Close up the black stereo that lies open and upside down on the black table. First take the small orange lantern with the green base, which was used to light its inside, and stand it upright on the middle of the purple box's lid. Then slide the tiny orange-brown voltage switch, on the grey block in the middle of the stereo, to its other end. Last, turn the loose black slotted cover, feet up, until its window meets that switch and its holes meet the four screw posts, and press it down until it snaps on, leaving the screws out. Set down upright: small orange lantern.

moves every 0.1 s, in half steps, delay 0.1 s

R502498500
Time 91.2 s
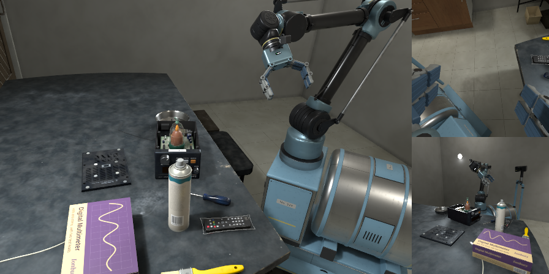C530 R573587476533567433406531485120

R477506499501508504500
R441518500500522508500
R417526503500530510500
R411528504500534512500
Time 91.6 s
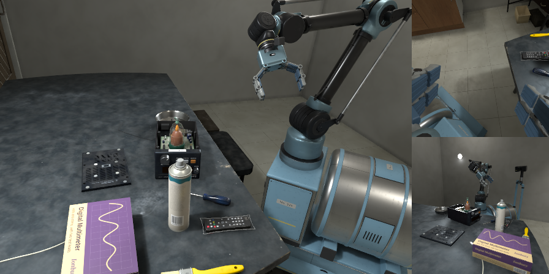C530 R562590476521568430404527497120

R411528502500534512500
R409526502499534515500
R407526505501534514500
R409528506501536514500
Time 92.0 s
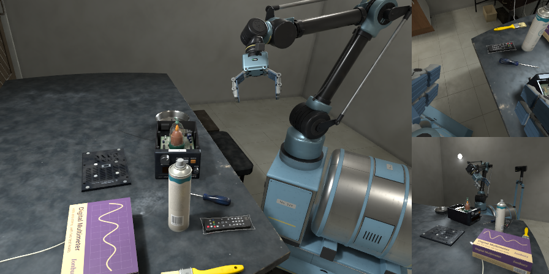C530 R542596477498569427404518520120

R409528504500536512500
R411528504500536512500
R409526504501534514500
R409526504501534514500
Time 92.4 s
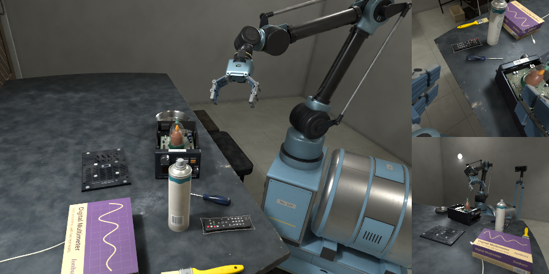C530 R523602478475567430410511543120

R409526504501536514500
R411526506499536515500
R411526506499534515500
R411526506500534512500
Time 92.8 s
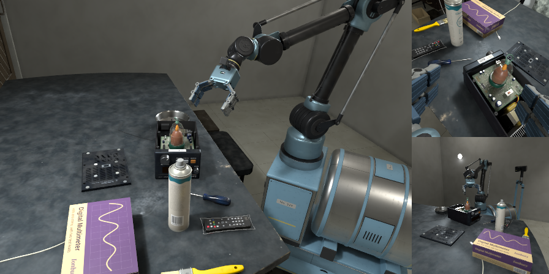C530 R503608480452563439423503564120

R433518503502526510500
R469506500501514506500
R496500499
hold
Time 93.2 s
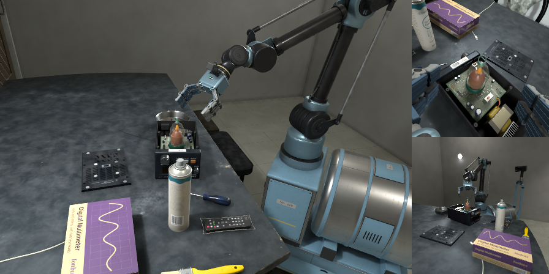C530 R494611480443561445431500572120

R504498499500500500500
hold
R498504492500500500475
R482526473
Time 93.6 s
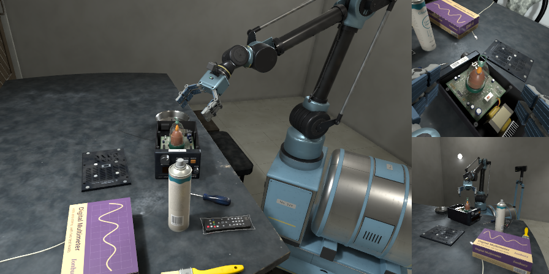C530 R494611480443561445431500572120

R464546456500500500468
R455552452
R461544457
R473532469
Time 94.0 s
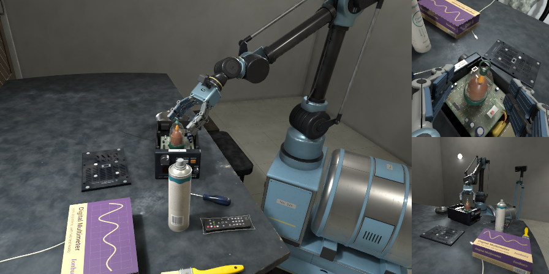C530 R485622471443561445431500572088

R484518481
R494506491
hold
hold
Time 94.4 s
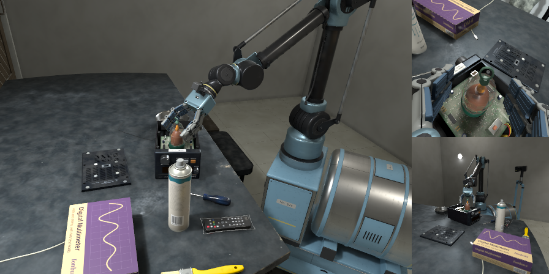C530 R483624469443561445431500572088

R502498500500500500460
R502498500500500500460
R502498498500500500460
hold
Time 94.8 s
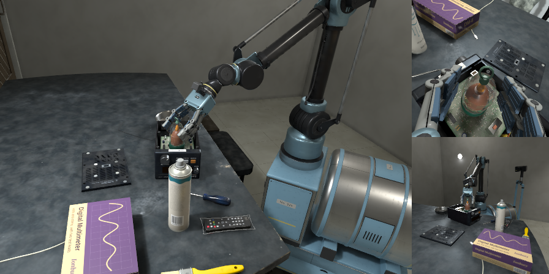C530 R483624469443561445431500572052

hold
hold
hold
R504498499500500500490
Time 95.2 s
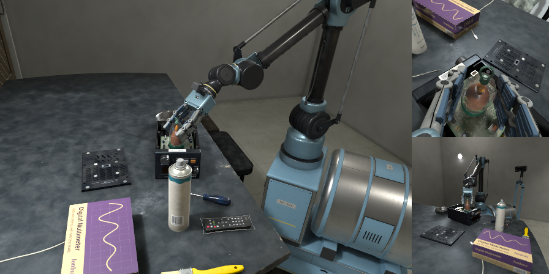C530 R483624469443561445431500572052

hold
hold
hold
hold
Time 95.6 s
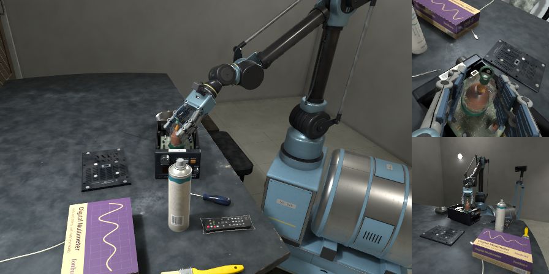C530 R483624469443561445431500572052

hold
R504496497
hold
hold
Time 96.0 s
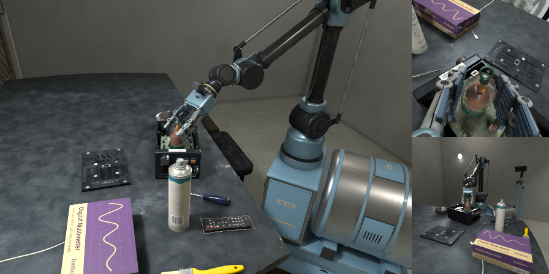C530 R483624469443561445431500572052

R502492498
R502460498
R501430496
R496426482500496500500
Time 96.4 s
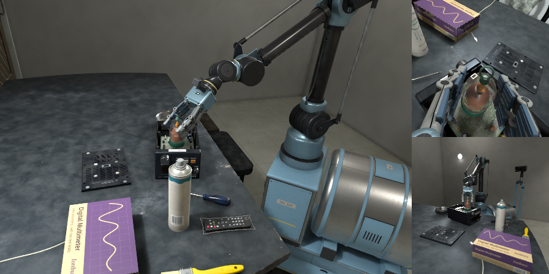C530 R483617468443562445431500572052

R488440462500490502500
R476466433500484502500
R467488411498478500500
R463500399498474500500
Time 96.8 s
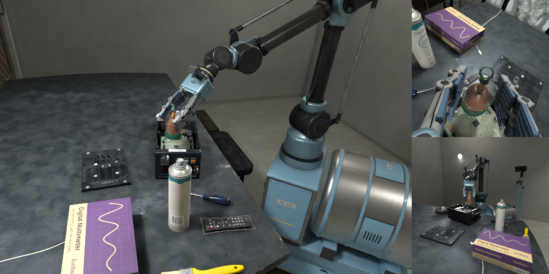C530 R478609456449562440424500564052

R465502397498472500500
R465502397500472500500
R464502395500472500500
R464502395498472500500
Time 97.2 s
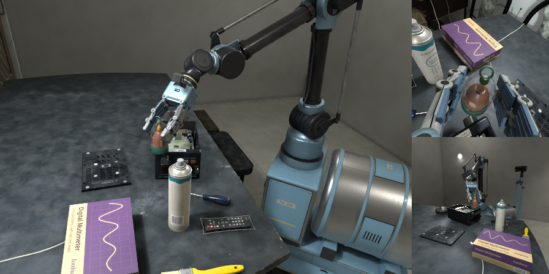C530 R470610434462562431412500548052

R463502397498472500500
R463502397498472500500
R463502397498472500500
R463502397498472500500
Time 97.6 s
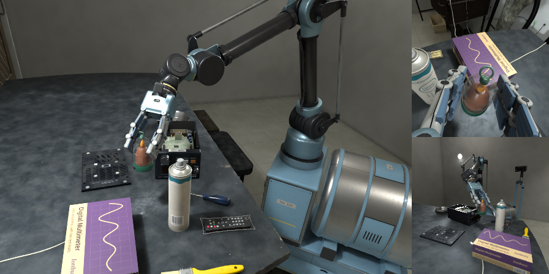C530 R462610412477562425404500529052

R465502397500474500500
R465504397500474500500
R463504397498474500500
R460502396498472500500
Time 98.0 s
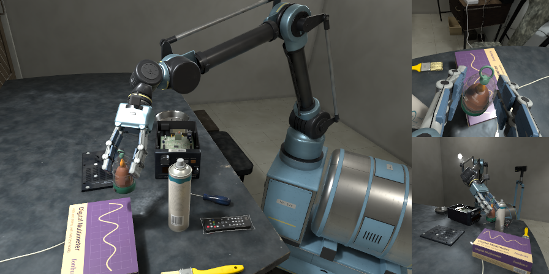C530 R454611390493562422400500510052

R463506399498474500500
R471522420498480500500
R481534447496486501500
R492526473498492500500
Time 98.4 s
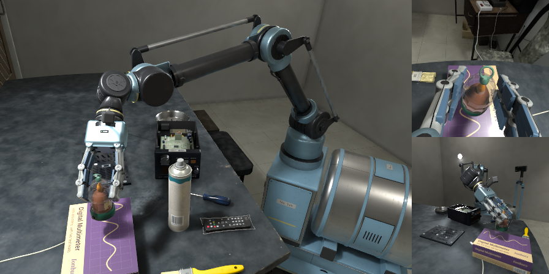C530 R448616373505561421400500494052

R498510490
hold
hold
R498524500
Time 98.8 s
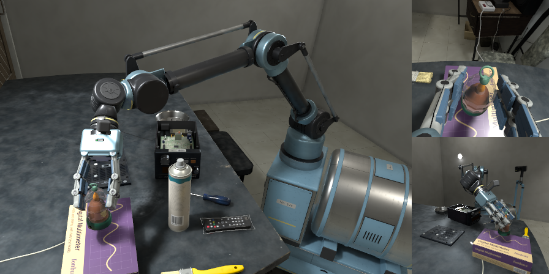C530 R447617372506561421400500493052

R496548499
R496548499
R500532500
R502516500
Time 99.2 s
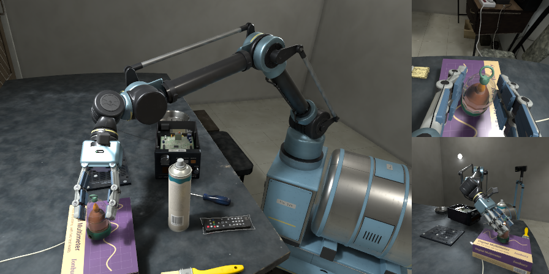C530 R446626372506561421400500493052

R502506498500500500533
hold
hold
hold
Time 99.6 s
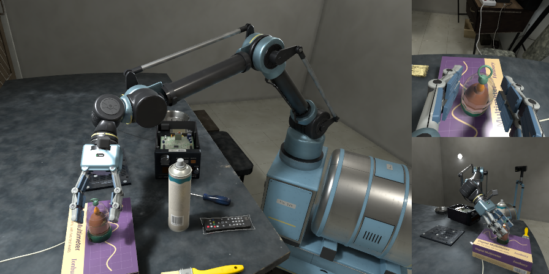C530 R446627372506561421400500493085

hold
R502498500
hold
hold
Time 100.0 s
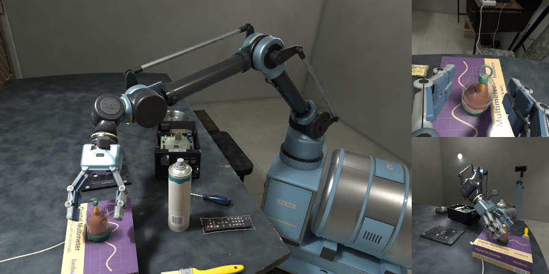C530 R446627372506561421400500493085

R500462529500500500519
R498426560500500500535
R502416577
R506434578
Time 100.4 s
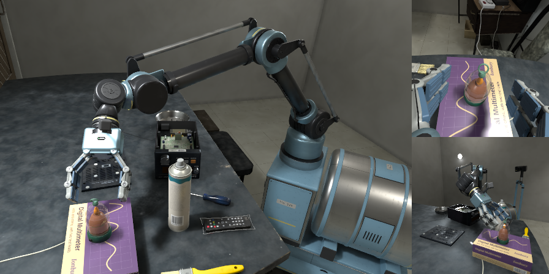C530 R446616383506561421400500493117

R516458589
R522480600502498502500
R530494604
R530500606
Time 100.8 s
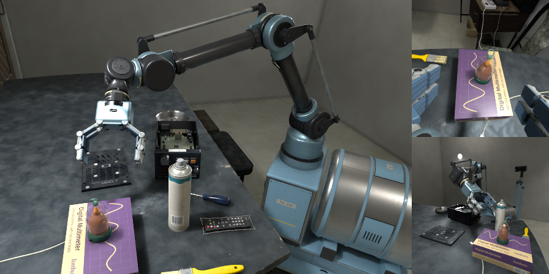C530 R450610403506562422400500492120

R532500606
R532500606502498500500
R532500608504498499500
R532502608
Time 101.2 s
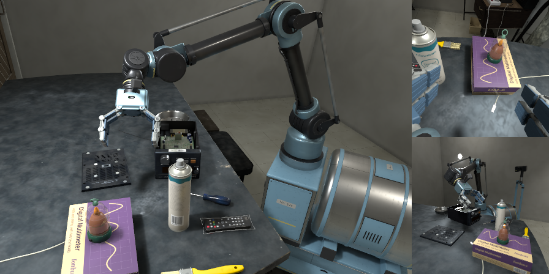C530 R456611426506562422400500492120

R532500608
R530500608502498500500
R530500606
R532500606504498499500
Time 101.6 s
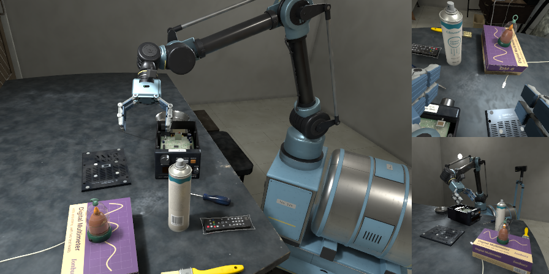C530 R463611450507562422400500491120

R532500606
R532500608504498499500
R530500608
R529500600
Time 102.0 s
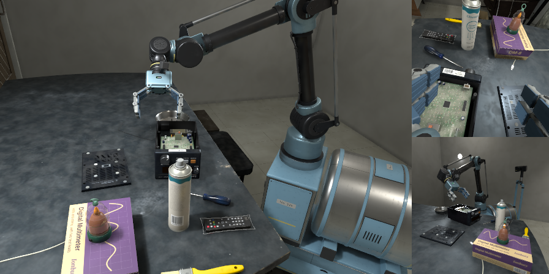C530 R469611473507564423400500491120

R519500561502498500500
R508500521
hold
hold
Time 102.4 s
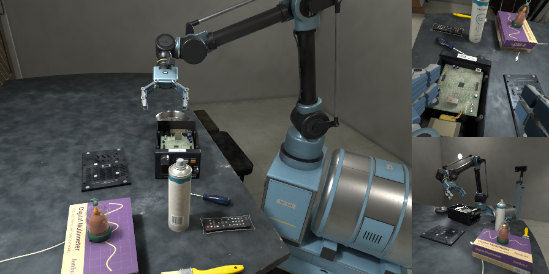C530 R471612481508564423401500490120

hold
hold
R499536486
R499574476
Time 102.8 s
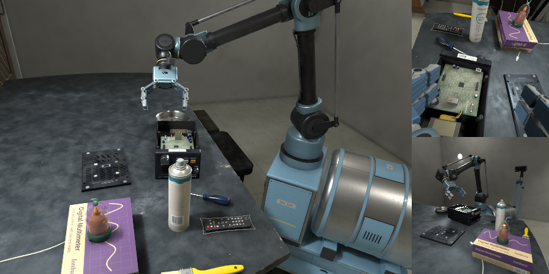C530 R471615480508564424401500490120

R500580478
R502560487
R501538494
R502522498
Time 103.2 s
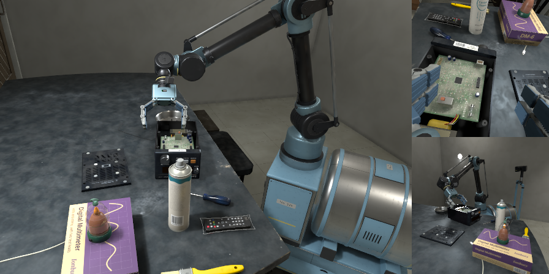C530 R471629477508564423401500490120

R500510498
R494502499
R491498498
R491496498
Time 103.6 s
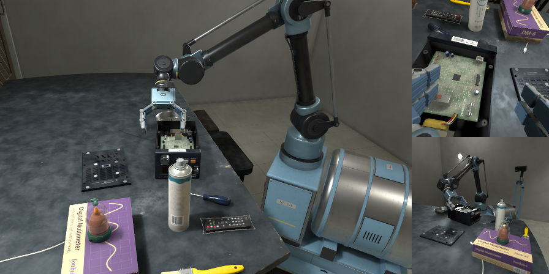C530 R470630476508564424401500490120

R491496498
R494498499
R496498499
R498496498
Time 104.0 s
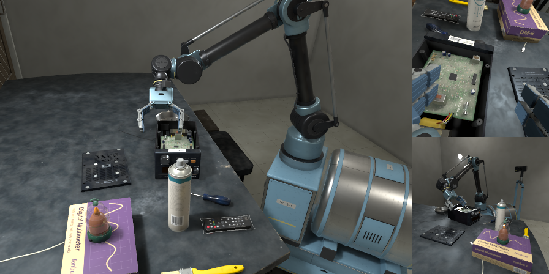C530 R468630476508564424401501490120

R500486500500500502500
R504474501
R506454507
R505440513
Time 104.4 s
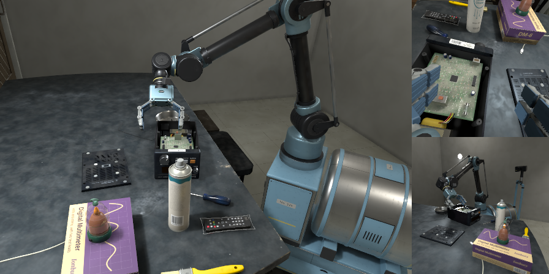C530 R469625477508564424401500490120

R504430518
R504432518
R504456509
R504482501
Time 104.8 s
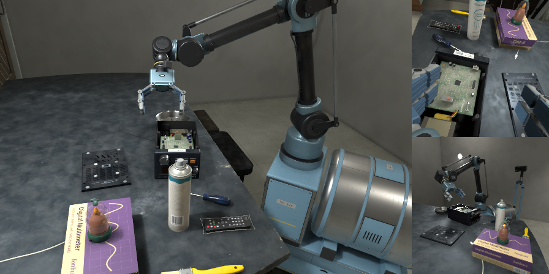C530 R469613481508565424401500490120

hold
hold
R468516482500494500488
R436532466500488500476
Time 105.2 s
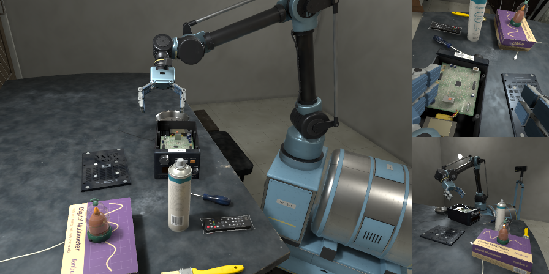C530 R467613479509564424401500488117

R418540458500486500500
R422538459500486500484
R420540459500486500500
R422540459500486500486
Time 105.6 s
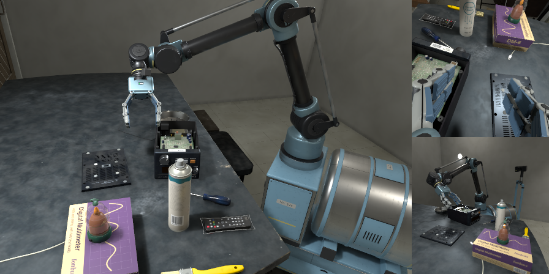C530 R449622471518564426403500477084

R420542459500486500500
R423548461498486500494
R445556472498490502500
R472558483500496502500
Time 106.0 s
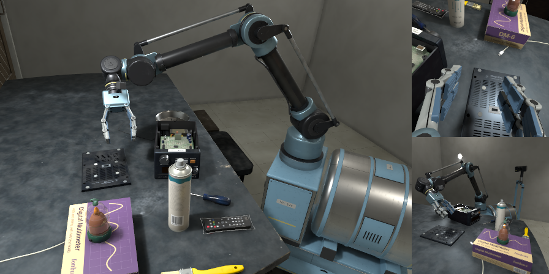C530 R434633463525564427405500468068

R491536494
R498514498500500500500
hold
hold
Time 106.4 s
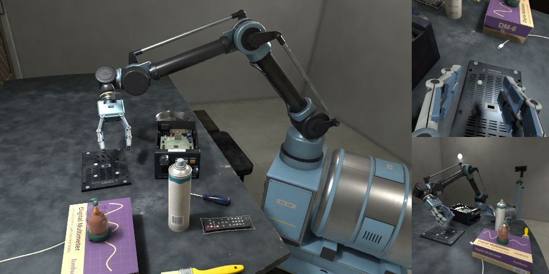C530 R432638462526564428406500467068

hold
hold
R502524498
R502550498
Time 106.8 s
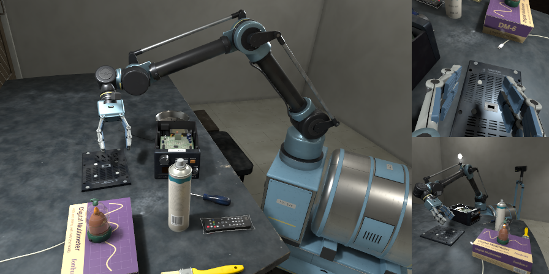C530 R433640462525564428406500467068

R502552500
R502536500
R502526500
R502518500
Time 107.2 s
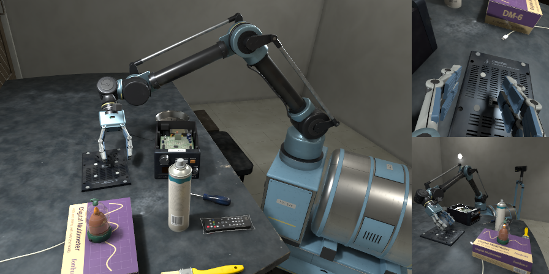C530 R433650462525564427406500467068

R502514500
R502512500
R502506498
hold
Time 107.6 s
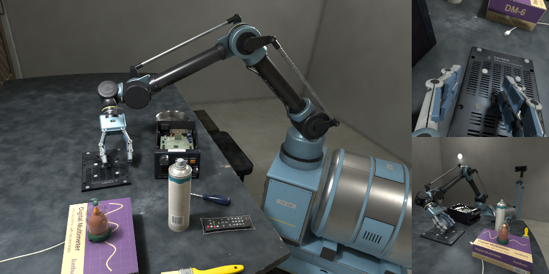C530 R433652462525564427406500467069

R502502498
hold
R502502498500500500485
hold
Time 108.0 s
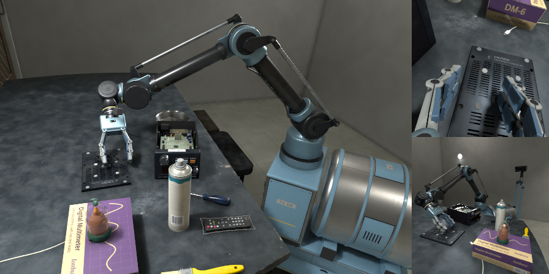C530 R432652462525564427405499467066

hold
R502502498
R502500498
R502488498
R502468498
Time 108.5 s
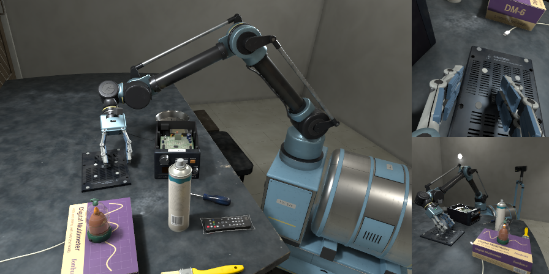C530 R433651462525564427405499467063

R502436498
R506410499
R517404505500502500500
R533414510500504500500
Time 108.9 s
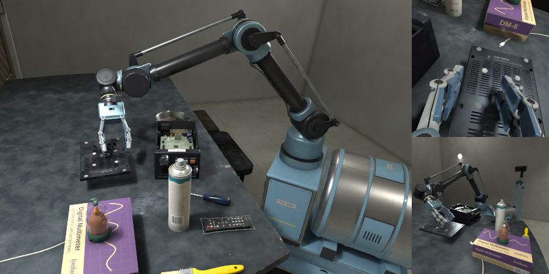C530 R434635463525565428405500468062

R554424515498510500500
R573434520498514500500
R587446525500514500500
R592456528500514500500
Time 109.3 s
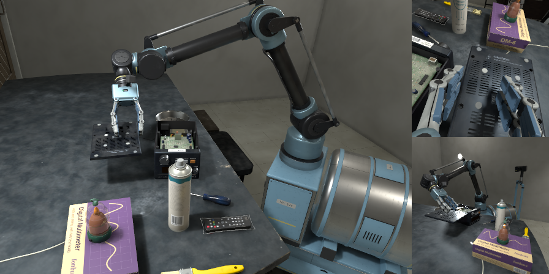C530 R448622467518564426403500476062

R594468530500514500500
R594480530500514500500
R596490529500514500500
R593494526500512500500
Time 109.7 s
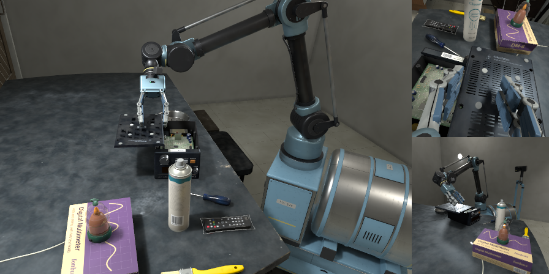C530 R468617474509564424401499487062

R560496516
R522498506502502500500
hold
hold
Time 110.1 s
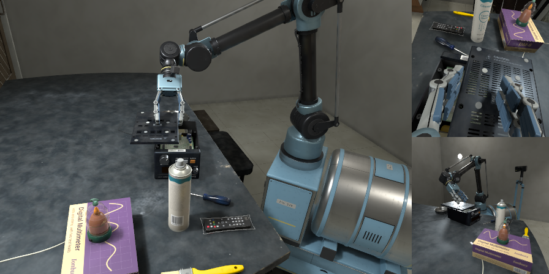C530 R475617476507564424400500491062

hold
R502498498
R520500506
R553506520
R575508529
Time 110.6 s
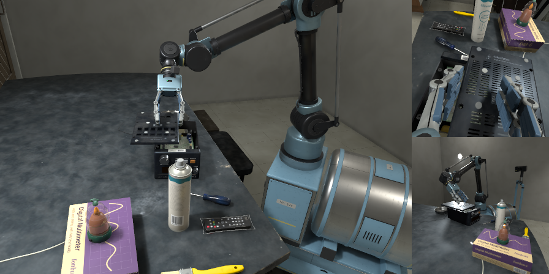C530 R478618477507564424400500491062

R577510529500500502500
R560516522
R533524512
R511526504
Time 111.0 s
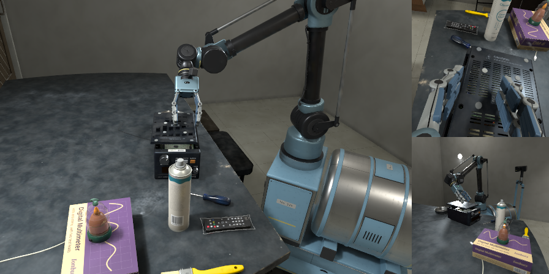C530 R492621483506564424400499491062

R502522500
R502514498
R502506498
R502502500500500500510
